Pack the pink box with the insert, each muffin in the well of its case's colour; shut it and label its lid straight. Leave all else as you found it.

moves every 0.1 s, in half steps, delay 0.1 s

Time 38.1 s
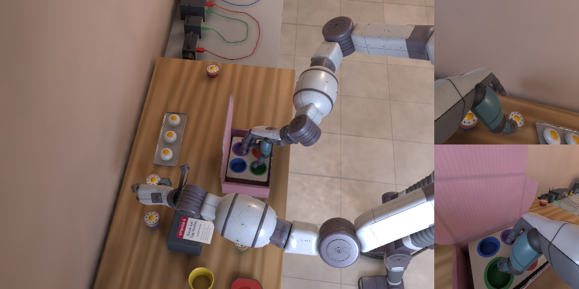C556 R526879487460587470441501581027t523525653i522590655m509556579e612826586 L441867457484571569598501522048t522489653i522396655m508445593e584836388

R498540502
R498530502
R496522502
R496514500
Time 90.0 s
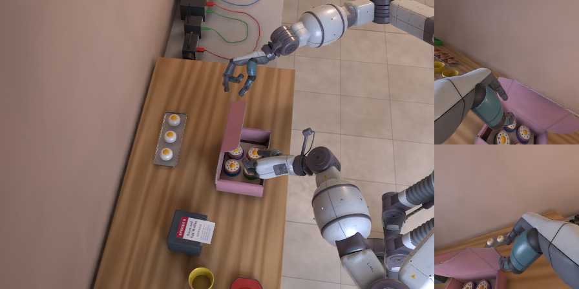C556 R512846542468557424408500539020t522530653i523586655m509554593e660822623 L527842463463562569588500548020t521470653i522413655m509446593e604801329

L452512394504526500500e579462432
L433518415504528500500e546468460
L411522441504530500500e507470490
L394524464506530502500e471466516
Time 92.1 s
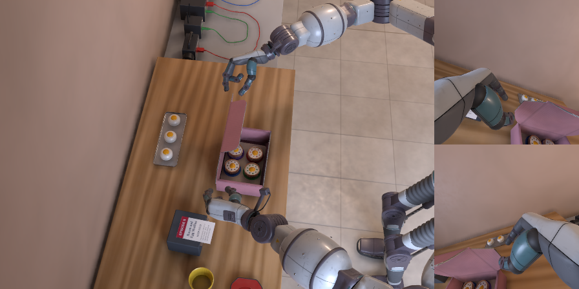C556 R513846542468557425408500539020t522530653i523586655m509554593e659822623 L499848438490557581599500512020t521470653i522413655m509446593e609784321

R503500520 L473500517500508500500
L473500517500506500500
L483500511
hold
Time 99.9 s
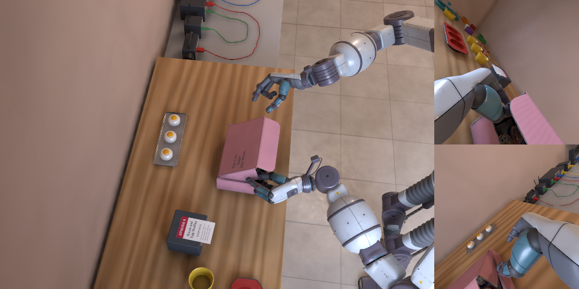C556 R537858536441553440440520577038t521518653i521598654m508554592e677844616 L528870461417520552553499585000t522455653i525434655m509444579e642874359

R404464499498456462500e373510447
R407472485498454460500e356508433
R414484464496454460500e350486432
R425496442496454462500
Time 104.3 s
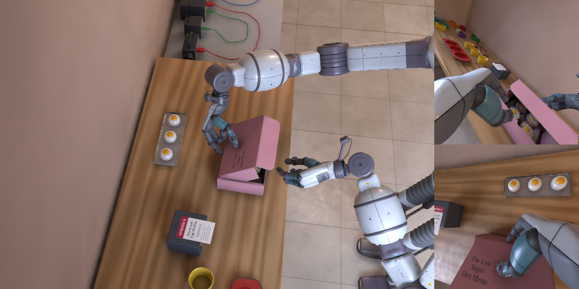C556 R505869494550554433435575512038t522518653i521598654m508554592e604834565 L557859473437552558568500573011t521464653i523419655m509446593e644879367

L492456581483508481500
L477478563489506491500
L474494541
Ri500501500 L477498525
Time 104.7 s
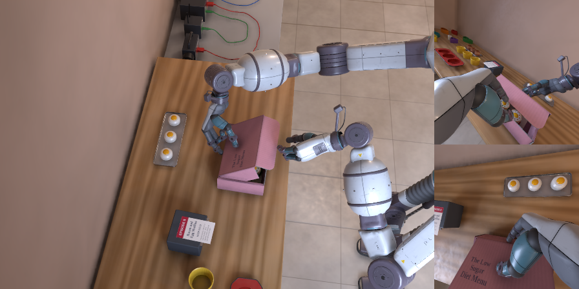C556 R505870494550554432435575512038t522517653i522598654m508554592e604834565 L555852488446564555571500570011t521464653i523419655m509446593e631879384

Rt499502500
Rt499502500 L494500504
hold
Rt499501500
Rt498501500 L500500500500500498500
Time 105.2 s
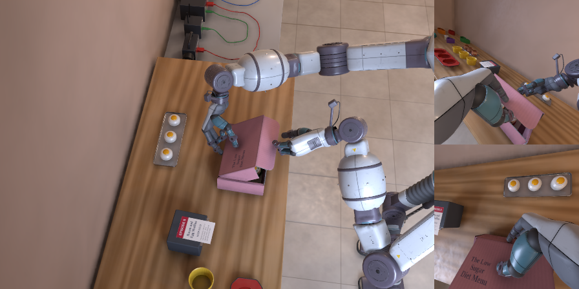C556 R505869494550554432435575512038t522518653i522599654m508554592e604834565 L553852490446564555572500570011t521464653i523419655m509446593e630879386

hold
hold
hold
L498516498e503498488
L494530494e509500480
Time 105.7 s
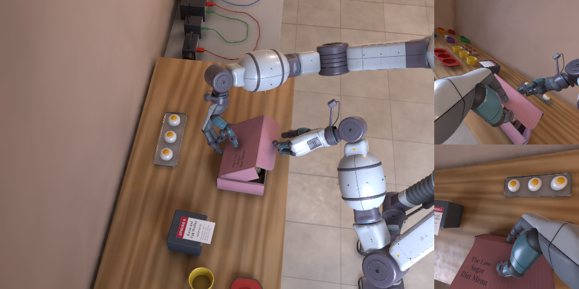C556 R505869494550554432435575512038t522518653i522599654m508554592e604834565 L553852490447564555572499570011t521464653i523419655m509446593e630879386

L490536495
L488532499
L486524503
Ri500499500 L484522503
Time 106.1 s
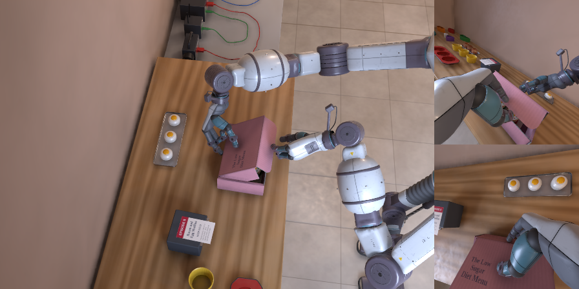C556 R505869494550554433435575512038t520518653i522599654m508554592e604834565 L551858489447564555572500570011t521464653i523420655m509446593e632879383

Rt501500500 L482518503
L482516503
Rt501499500 L484514505e496496498
R500500500500500502500 L484518505i499497501e496496496
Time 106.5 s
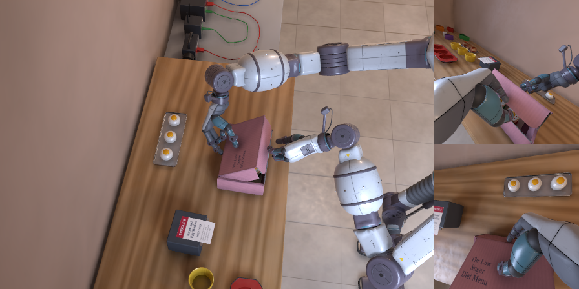C556 R505869494550554433435575512038t521518653i522599654m508554592e605834565 L548861490447564555572500570010t521464653i523421654m509446593e632879383

R502500500500500504500 L486518503
R502502500500500506500 L488520503
R502502500500500506500 L492518502
R504502500502500508500 L496520500i499496501
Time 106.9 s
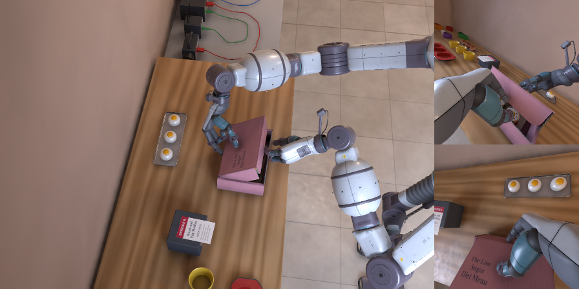C556 R505869494548556433433573512038t521518653i522598654m508554592e606835567 L546865490447564555572500570011t521464653i523421655m509446593e632879383

R506504500503500510500 L500520500
R506504498503500514500 L500520500
R506504498503500514500 L502516500i499496500
R506504498503500512500 L500514500
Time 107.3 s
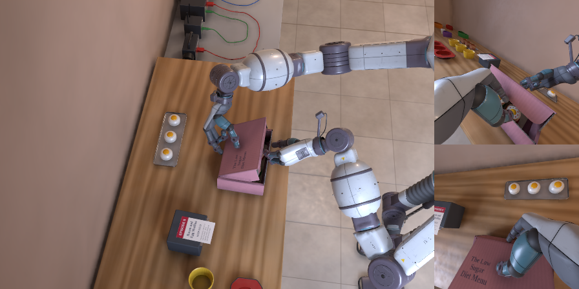C556 R506870494544560434427567513038t522517653i522598654m508554592e609837570 L546868490447564555572499570011t521464653i523420655m509446593e634880382

R506506498503500512500t498500500 L500512500
R506506498503500512500 L500510500
R508508498503500514500 L502506500e498498494
R508508496503500514500t497501500 L502502500
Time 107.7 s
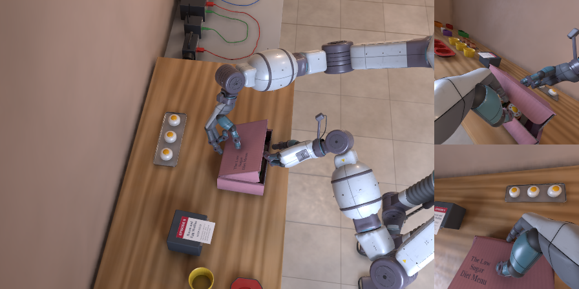C556 R506870494539565435422561514038t523517653i522598654m508554592e612839572 L546871490447564555572499570011t521464653i523419655m509446593e635880381

R508508496503500516500 L502500498
R508508496503500516500t496501500 L504500498
R508510498503500514500 L512498495
R508510498503500514500 L520496491
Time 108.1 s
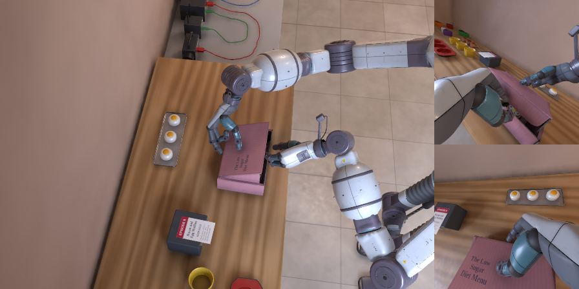C556 R507871494533569436417554515038t523518653i522598654m508554592e615841575 L547871490447564555572499570012t521464653i523419655m509446593e636880381

R506510496503500514500t495500500 L531492484
R508510498503500514500 L541492480e521502475
R506510498503500516500 L537494482i500499500
R506508500503500516500e521508519 L525496489i500502500
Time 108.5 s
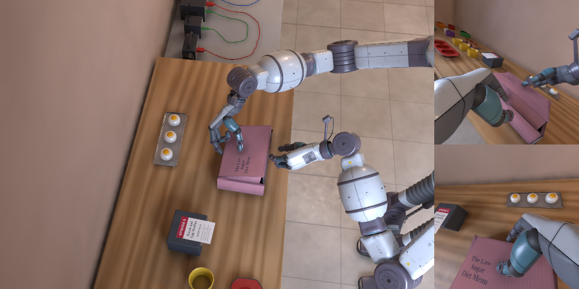C556 R507872493527572437413546516037t522518653i522598654m508554592e618844577 L554870487447564555572499570013t521464653i523417655m509446593e640881377

R506508500503500516500t496499500 L512498495
R506510500503500516500
R508512500505500516500 Li500501500
R506510498503498516500t496499500
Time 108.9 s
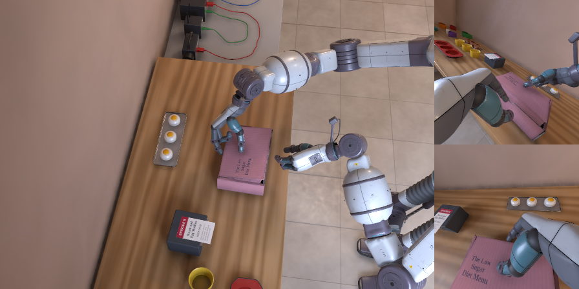C556 R508873493519576438408537517038t521518653i522598654m508554592e622845580 L556869486447564555572499570012t521464653i523419655m509446593e640881376

R504506498503498512500
hold
hold
hold
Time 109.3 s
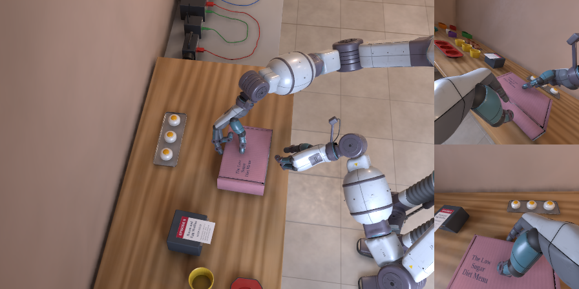C556 R508873493515578439406531517038t521518653i522598654m508554592e624846581 L556869486447564555572499570011t521464653i523419655m509446593e640881376

R502506500
R500500502 L493498490498502502500
R498490506t497499500 L481492473496502504500
R497474514500502502500 L461484450492504508500e485470445
R497458524500504504500t501500500 L444476429491508513500e480454419
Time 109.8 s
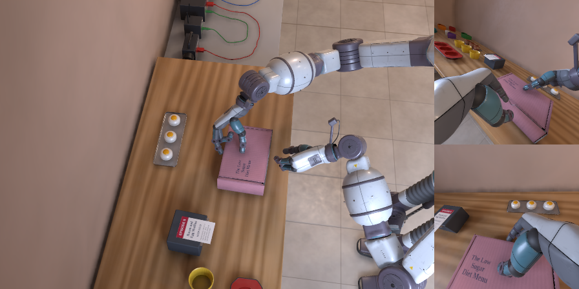C556 R508872494515578439406531517038t519517653i522598654m508554592e624846582 L555869484446564555572501569011t521464653i523419655m509446593e640880374

R506454536498508508500t503500500 L431472411489508515500e479442403
R519464547499514512500 L427470406487508515500e485438403
R529470557497518516500 L429470408487508515500e489434406
R533472562497520518500 L429472410487510515500e493432408
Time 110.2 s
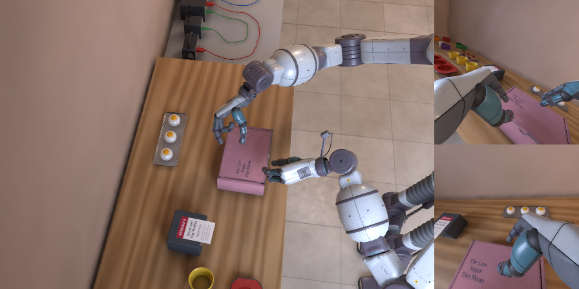C556 R510864502505578438406525523038t521517653i522598654m508554592e631845590 L540863465443563552575515564011t521464653i523419655m509446593e636866352

R535476562497520518500 L429476410487510515500e497432412
R533476558497520518500 L427478408487508515500e502432420
R531474556497520518500 L427482406487508515500e508432425
R531474558497520518500 L427488406487508515500e510434431
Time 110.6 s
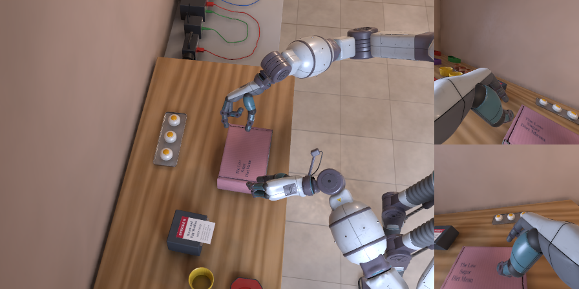C556 R515858514486576437408513536038t521517653i522598654m508554592e645846600 L526858447440563550577528557011t521464653i523419655m509446593e636852336

R533478556497518518500 L429494408487508515500e513440439
R531478554497518518500 L429496410487508517500e513446447
R524482545499516514500 L429498408487510517500
R518488531499512510500 L429502408487510515500
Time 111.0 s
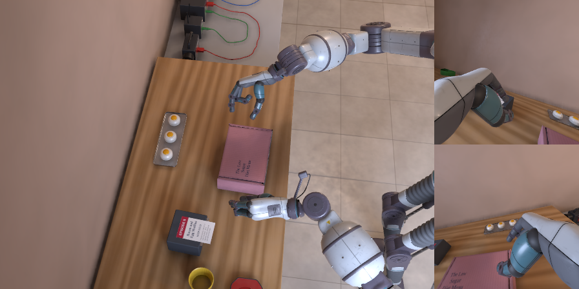C556 R520853524470573438412504547038t521517653i522598654m508554592e655847605 L513856431437561548577540551011t521464653i523419655m509446593e637843327

R509492518 L429502408489508515500
R502498508500502502500 L431502411489506515500e505474480
L442504425489506513500
L457500448492504508500
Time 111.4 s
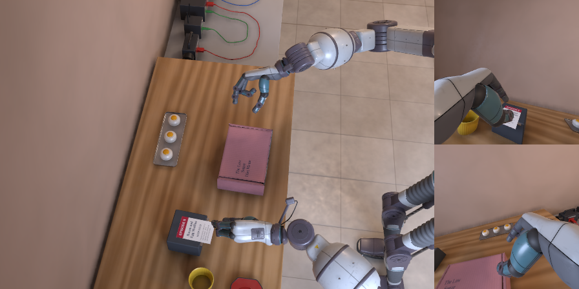C556 R522851529463571439414500551038t521517653i522598654m508554592e660847608 L497857411433558546575553541011t521464653i523419655m509446593e639835320

L476502471496502504500
hold
L500500498
hold
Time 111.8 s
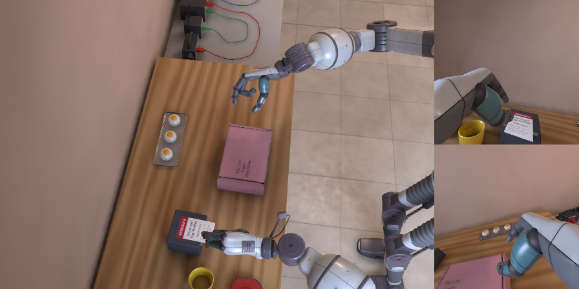C556 R522851529463571439414500551038t521517653i522598654m508554592e660847608 L493857405433558546574556538011t521464653i523419655m509446593e640835320

hold
Rt500502500i500498500 L508512506494506506500
Rt500505500i500495500 L519526511489512513500
L535548518481522521500
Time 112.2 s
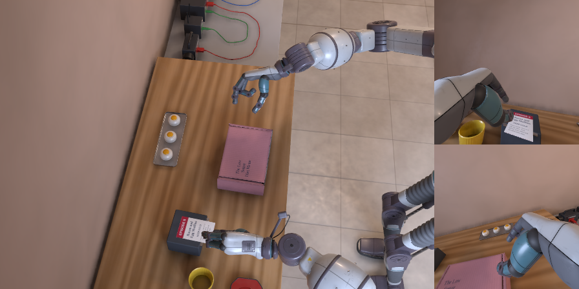C556 R522851529463571439414500551037t521518653i522597654m508554592e660847608 L494858406432557546573559535011t521464653i523419655m509446593e642837320

Rt500505500i500495500 L541558524477528525500
Rt500504500i500496500 L539564526477530525500
Rt500504500i500496500 L525554523481526523500e564614571
Rt500504500i500496500 L499538514487514513500e534588566
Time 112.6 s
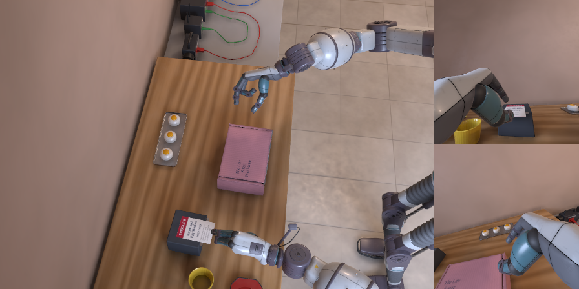C556 R522851529464571439414500551029t521524653i522592655m508554592e660847608 L501868411432553550567574512011t521464653i523419655m509446593e653854328

Rt500504500i500496500 L477520511494506504500e499550550
Rt500505500i500496500 L462502510e476522535
Rt500505500i500496500 L464504508e473510525
Rt500505500i500496500 L474506505e479508517
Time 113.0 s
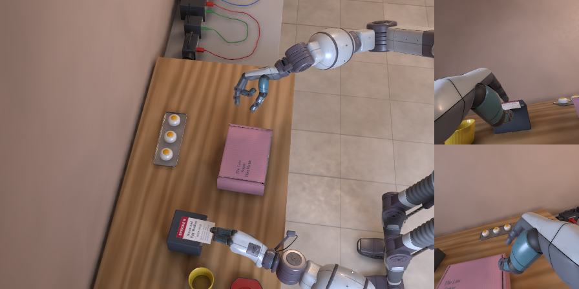C556 R522851529463571439414500551022t521529654i522588655m508554592e660847608 L497872413432553551564576506011t521464653i523419655m509446593e651861336

Rt500505500i500496500 L484500505e486504509
Rt500505500i500495500 L494500502e492500502
Rt500505500 Le496500500
Rt500505500i501495500 Le500498500
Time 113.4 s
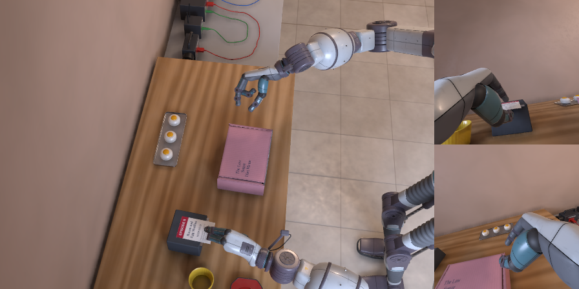C556 R522851529464571439414500551015t521534654i523584655m508554592e660848608 L494872414432553551564576506011t521464653i523419655m509446593e649862338

Rt500505500i501495500 Le500500500
Rt500505500i501495500 L498498500e500500500
Rt500505500i500495500
Rt500505500i500495500
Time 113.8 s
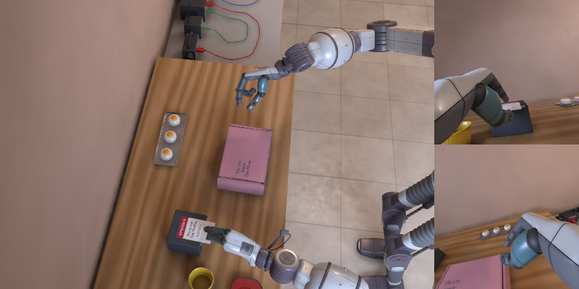C556 R522851529464571439414500551006t521540654i524578655m508554592e660847608 L494872413432553551564576506011t521464653i523419655m509446593e649862338

Rt500505500i500495500
Rt500505500i501495500
Rt500505500i501495500
Rt500505500i501495500
